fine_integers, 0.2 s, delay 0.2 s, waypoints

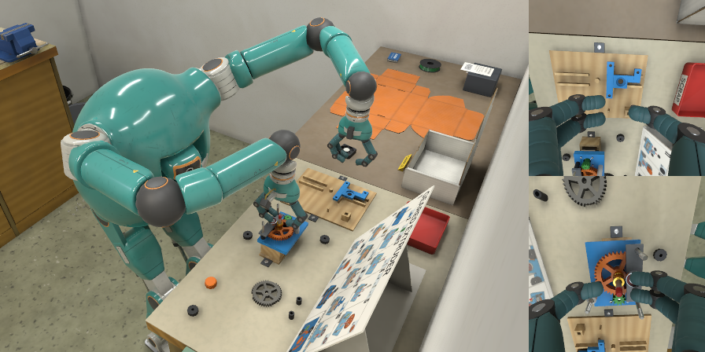R 468 7 946, 0 0 -100, -99 -12 0, 31, tips 0 -25 130, 12 23 130, -12 23 130. L 508 282 986, 2 0 -100, 99 10 1, 26, tips 0 22 130, 12 -21 131, -12 -21 131. Base. Camera 937 -683 1783, -46 62 -64, 80 61 1
46768,728,94617,23422,-20866,6,3064,0,-2463,12970,1152,2290,13024,-1151,2331,13046,50845,28237,98619,20947,23224,112,2643,0,2242,12976,1152,-2132,13105,-1151,-2090,13056,0,0,0

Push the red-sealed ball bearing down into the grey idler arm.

46713,670,92892,23416,-20869,0,3094,0,-2454,12973,1151,2320,13037,-1152,2335,13058,50873,28259,98549,20977,23170,6,2695,0,2219,12976,1151,-2143,13097,-1152,-2135,13048,-38,41,1
